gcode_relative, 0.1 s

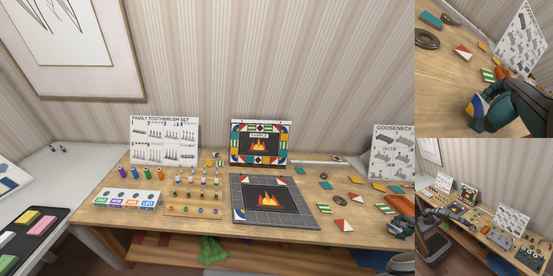R 327 -561 13, 1 -1 -100, 80 -60 2, 39, tips 13 13 105, 18 65 105, 4 65 105. Base. Camera 28 163 616, 83 6 -55, 7 -100 0

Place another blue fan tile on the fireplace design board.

G91 G1 X0.3 Y0.3 Z10.2 A0.0 B0.0 C0.0 S24.3
M100 (thumb) 0.1 1.0 0.0
M100 (index) -0.4 -1.0 -0.1
M100 (middle) 0.0 -1.5 -0.2
